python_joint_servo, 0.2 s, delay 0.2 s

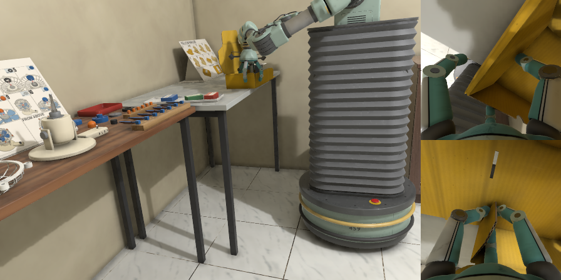R joints 75 29 -89 76 108 -100 11, 566 -192 775, -1 -4 -100, 38 93 -4, 0, tips 0 -10 145, 6 2 144, -4 3 144. L joints 62 7 -66 83 109 -140 -93, 513 22 806, 3 10 -99, 85 -52 -3, 97, tips 0 56 147, 47 -28 147, -50 -30 147. Torso joints 324. Base. Camera 65 1673 1029, 37 -88 -30, -93 -36 -10
right.servo_j([1.310, 0.501, -1.556, 1.330, 1.892, -1.744, 0.198])
right.gripper.move(0.000)
right.move_thumb(0.000, -0.010, 0.145)
right.move_index(0.006, 0.002, 0.144)
right.move_middle(-0.004, 0.003, 0.144)
left.servo_j([1.082, 0.130, -1.150, 1.455, 1.896, -2.446, -1.617])
left.gripper.move(0.097)
left.move_thumb(0.000, 0.056, 0.147)
left.move_index(0.047, -0.028, 0.147)
left.move_middle(-0.050, -0.030, 0.147)
torso.move(0.324)
base.move(0.000, 0.000, 0.000)

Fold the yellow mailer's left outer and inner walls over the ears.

right.servo_j([1.282, 0.489, -1.557, 1.302, 1.891, -1.725, 0.177])
right.gripper.move(0.038)
right.move_thumb(0.000, 0.018, 0.125)
right.move_index(-0.027, -0.016, 0.113)
right.move_middle(0.027, -0.015, 0.113)
left.servo_j([1.081, 0.134, -1.129, 1.321, 1.956, -2.444, -1.709])
left.gripper.move(0.093)
left.move_thumb(0.000, 0.055, 0.147)
left.move_index(0.047, -0.027, 0.147)
left.move_middle(-0.047, -0.028, 0.147)
